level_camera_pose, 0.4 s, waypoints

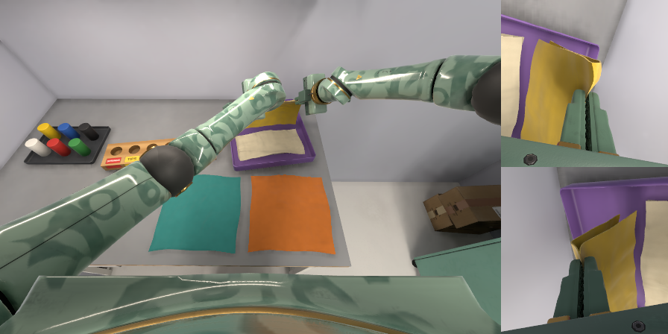R 168 462 569, -27 72 64, 13 68 -72, 2. L -18 457 540, -27 72 64, -12 -69 71, 2. Base. Head 0 57. Camera 1419, 0 84 54, 100 0 0
R542616392473572564513568428002 L496614385473572564488431571002 B500500500 E500500

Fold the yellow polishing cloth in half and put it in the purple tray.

R542621392473573563513568428000 L496620385473572564488432572002
